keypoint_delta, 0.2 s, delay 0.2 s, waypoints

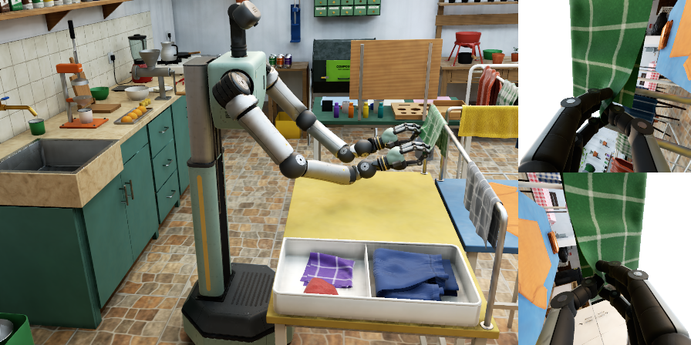R 609 649 1778, 91 -37 -17, -36 -93 7, 0, tips 0 -9 145, 23 -3 144, 0 7 149, -23 -4 145. L 640 643 2002, 91 -37 -17, 36 93 -6, 0, tips 0 5 146, 23 2 145, 0 -11 149, -23 3 145. Base. Camera 869, -1 37 93, 100 4 0

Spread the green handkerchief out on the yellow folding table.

R464454504505522499508521498t500510495i500500501m500489495r500500500 L471461506505520502508519501t500490495i500500500m500513495r500500500 B500500500
